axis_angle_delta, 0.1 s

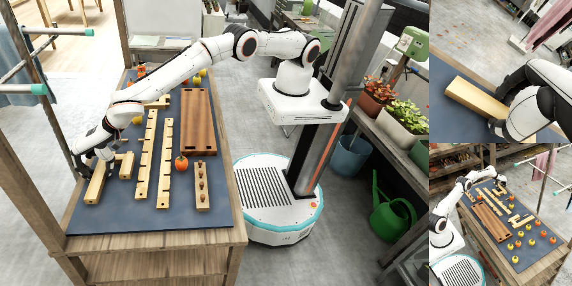R 856 357 835, 0 0 -100, 100 -7 0, 30, tips 20 38 177, 34 89 178, 9 90 177, -14 57 86, -30 58 77. Base. Camera 585 988 1484, -14 -75 -64, -99 14 6

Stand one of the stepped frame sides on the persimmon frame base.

position: -0.7 -0.2 2.8; rotation: 1.00 -0.07 0.00 2.8; gripper: 1.5; thumb: 0.4 3.2 -1.0; index: -0.2 -1.6 -0.5; middle: -0.1 -1.4 -0.5; ring: 0.0 0.1 -0.4; little: 0.0 0.1 -0.3
base: 0.0 0.0 0.0
